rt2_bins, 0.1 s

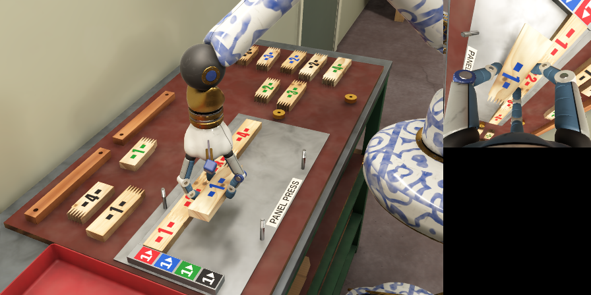R 463 313 103, -1 0 -100, 100 0 -1, 53, tips 0 -37 147, 29 16 146, -30 17 147. Base. Camera 100 963 722, 38 -72 -58, -90 -44 -3

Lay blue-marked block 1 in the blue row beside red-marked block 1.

0 129 137 117 128 128 128 186 128 128 128 128 128 128 128 128 128 128 128 128
